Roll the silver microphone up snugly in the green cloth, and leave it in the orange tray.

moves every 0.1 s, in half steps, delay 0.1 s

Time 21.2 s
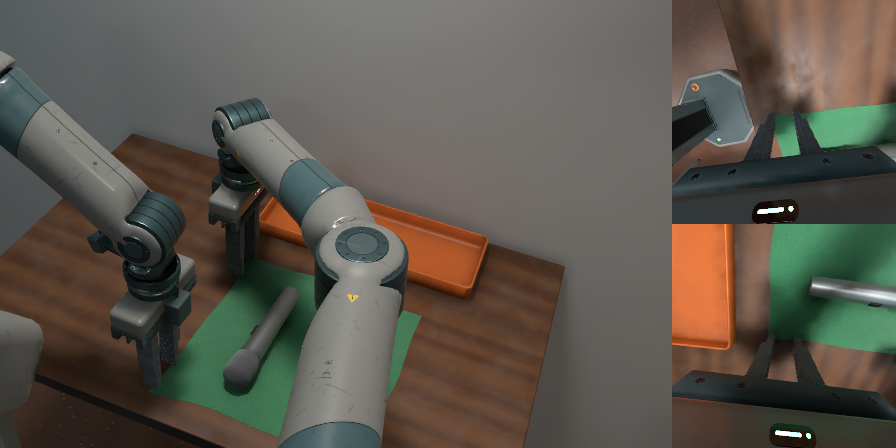C541 R480728480500600500462500408034e518656404 L456728423500600500538500592034e391607432

L500508498e512502500
hold
hold
hold
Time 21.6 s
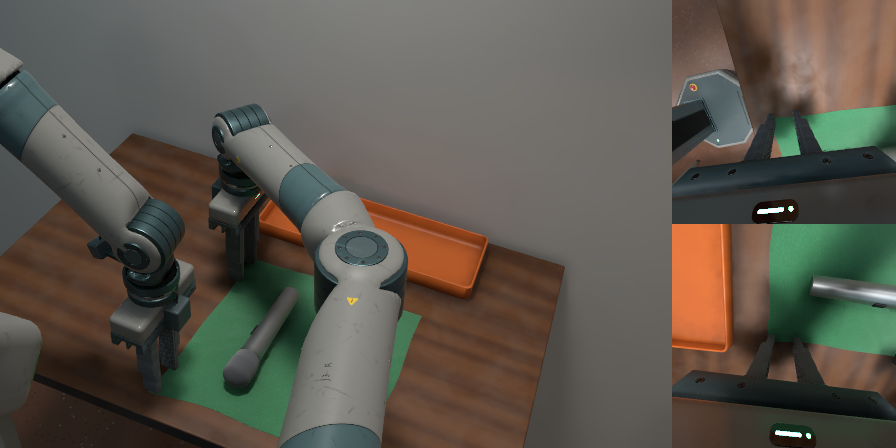C541 R480730480501600500462500408034e518658404 L456730423500600500538500592034e393606431

R500504498500500502494 L500502498500500500494
hold
R500504498500500500494 L500504498500500500494
R500504498500500500500
R501504496500500500494 L500504498500500500494
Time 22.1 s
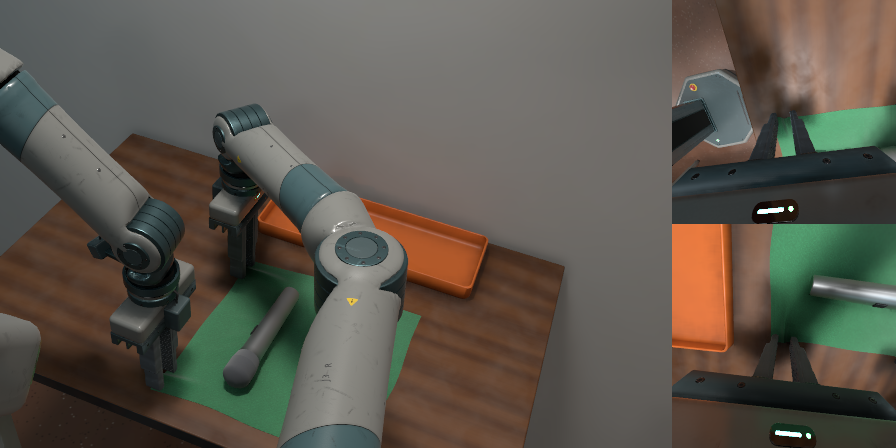C541 R480730480500600500462500408022e518658404 L456730423500600500538500592023e393606431

hold
R501504496500500500494 L500504498500500500494
hold
R502504498500500500497 L500504498500500500496
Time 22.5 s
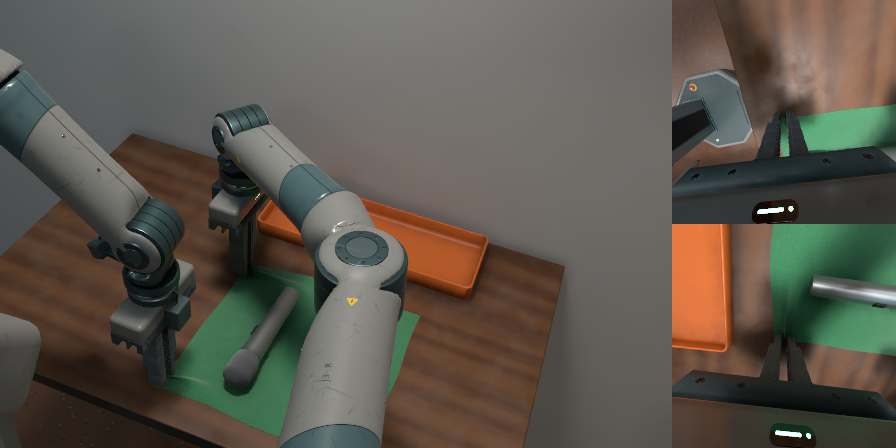C541 R480730480500600500462500408011e518658404 L456730423500600500538500592012e393606431

hold
R502504500500500500497 L499504496500500502497
hold
hold
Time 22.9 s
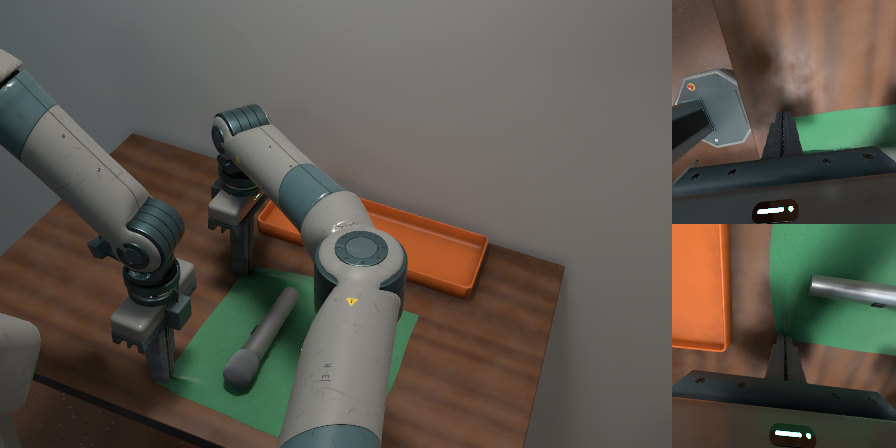C541 R479730479500600499462500408002e518658404 L456730424501600501538499593002e393606431

R504504501502500500500
R504502501502500500497 L497504493498502502497
R502502500 L499504496
R502502498 L499502496
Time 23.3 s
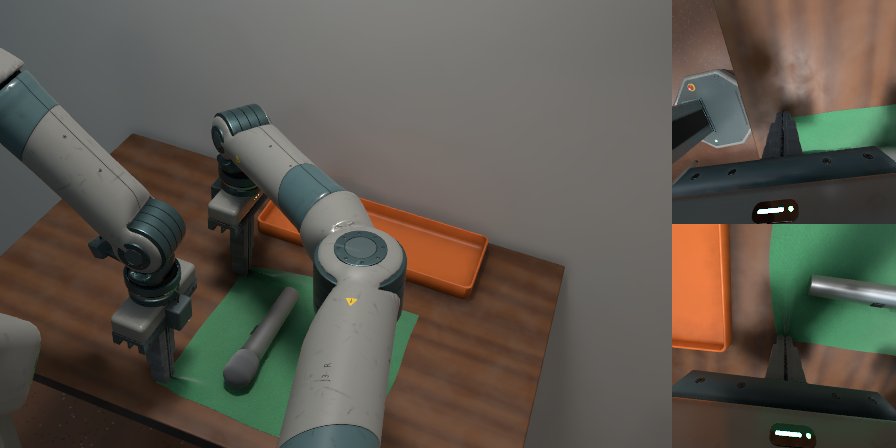C541 R479730479500600499462499408002e518658404 L456730424500600501538499593002e394606431

R502502498502500500504 L498502498498500500504
R503502496
hold
L499502496
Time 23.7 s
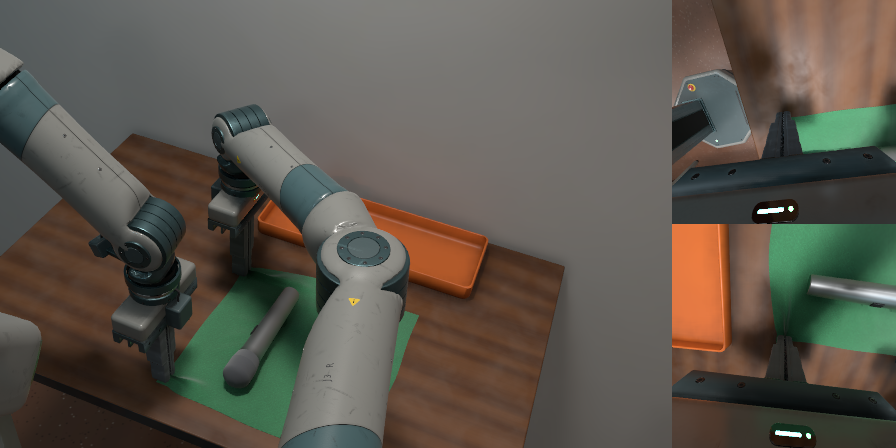C541 R479730479500600499462500408002e519658404 L456730424500600501538499592002e393606431

hold
R502502500
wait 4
R513482494505500509500 L512482490503500508500
R526460490508500517500 L525460483506500517500
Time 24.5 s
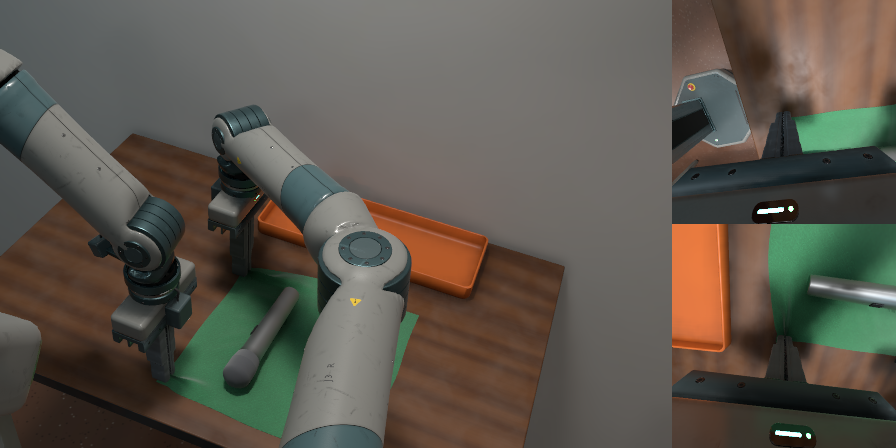C541 R479730479500600500462500408002e519658404 L456730424501600500538499593002e393606431

R543440484512500526500 L542440478509500524500
R554430480514500530500 L551432471510502528500
R562436475517500537500 L561438469511502534500e629466446
R569446472518500543500 L568448465515500539500
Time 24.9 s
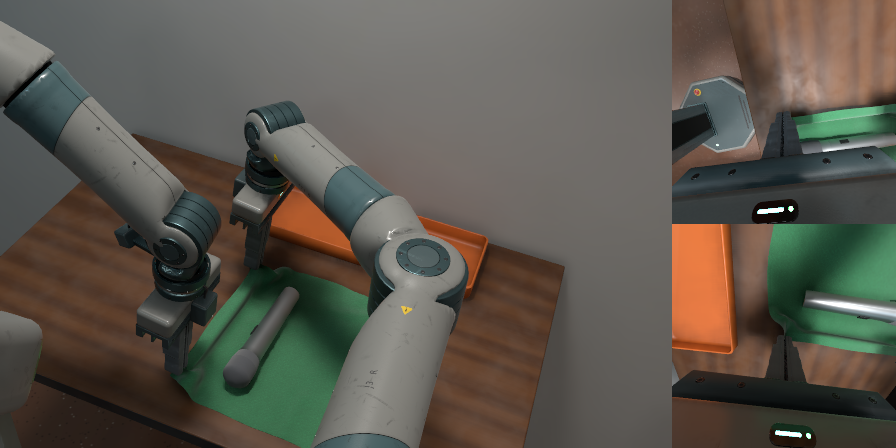C541 R484723477489599504462500408002e534656400 L461723423491599505538499593002e403601427

R575460469519500547500 L576462463516500541500
R577470469519500547500 L577474461516500541500
R571484472518502543500 L570490462513500534500
R560496474515502535500 L560502466510500530500
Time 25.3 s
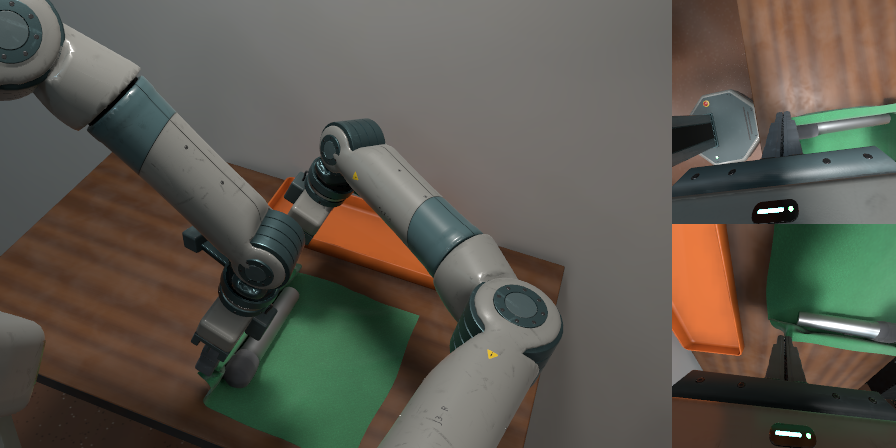C541 R495717472467593513462500407002e557659389 L472716418471595513538499592002e427598417

R550508479514502530500 L551512471508500525500
R543514482512500526500 L544516474507500521500
R530512488 L531514478506500515500
R519506493
